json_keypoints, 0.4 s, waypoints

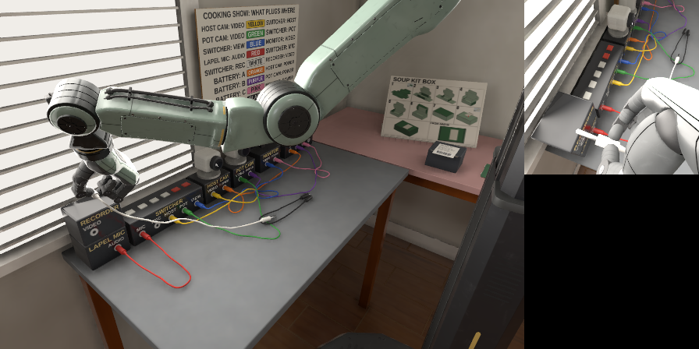R 649 400 241, 48 31 -82, -12 -91 -41, 0, tips 23 42 129, 25 67 131, 8 55 75, -14 53 67. Base. Camera 24 727 635, 46 -75 -48, -85 -53 1
{"arm": {"points": [590.7, 362.9, 339.5, 649.8, 408.7, 245.1, 647.4, 390.5, 236.9], "thumb": [22.9, 41.7, 128.6], "index": [24.5, 67.1, 130.8], "middle": [8.3, 54.7, 74.9], "ring": [-13.8, 52.6, 66.8]}, "base": [0.0, 0.0, 0.000]}

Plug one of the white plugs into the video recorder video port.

{"arm": {"points": [590.2, 362.9, 247.7, 649.3, 408.7, 153.3, 646.9, 390.6, 145.2], "thumb": [24.4, 52.1, 124.3], "index": [26.3, 57.2, 124.9], "middle": [8.3, 54.7, 75.1], "ring": [-13.7, 52.2, 66.2]}, "base": [0.2, 0.0, 0.000]}
